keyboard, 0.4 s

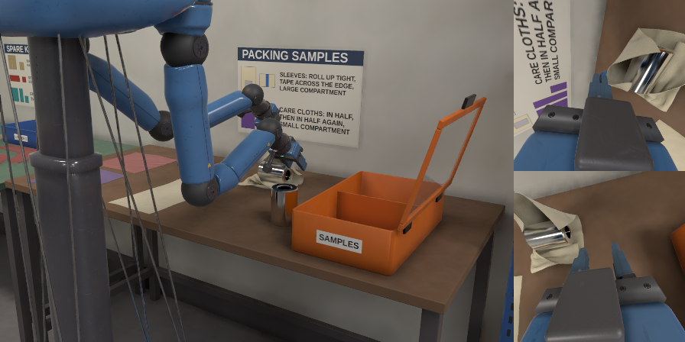R 134 441 1672, 42 64 64, 83 0 -56, 44. L 75 375 1870, 39 70 59, -39 71 -59, 2. Base. Camera 560, 0 27 96, 100 0 0

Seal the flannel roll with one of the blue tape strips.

R> a7 f1 i1 e2 j2 L> x1
